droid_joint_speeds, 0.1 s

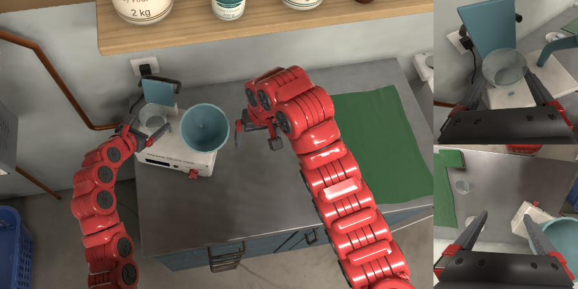R joints 47 37 -29 5 20 -40 20, 655 -169 1169, 0 0 -100, 0 100 0, 80. L joints 39 17 -24 14 9 -24 134, 818 87 1055, 66 -50 -55, -60 -80 0, 73. Torso joints 762. Camera 301 -4 1980, 40 -7 -91, -17 -99 0

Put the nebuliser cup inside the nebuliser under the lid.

[0.00, 0.00, 0.00, 0.00, 0.00, 0.00, 0.00, 0.00, 0.00, 0.00, 0.00, 0.00, 0.00, 0.00, 0.00, 0.12, 0.000]
